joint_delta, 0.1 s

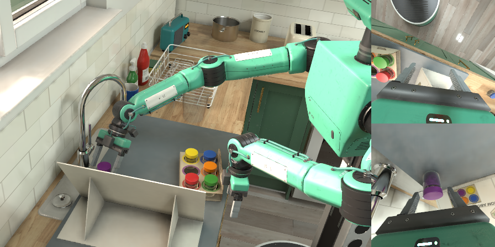R joints 76 12 -91 36 -76 46 147, 875 -97 83, 38 42 -83, -74 67 0, 75. L joints 99 46 -111 117 88 -74 59, 507 200 164, 1 0 -100, 20 98 0, 90. Torso joints 778. Base. Camera 935 1098 1071, -23 -81 -55, -97 21 9

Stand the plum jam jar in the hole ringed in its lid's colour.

R500503499505498495502461 B500500500
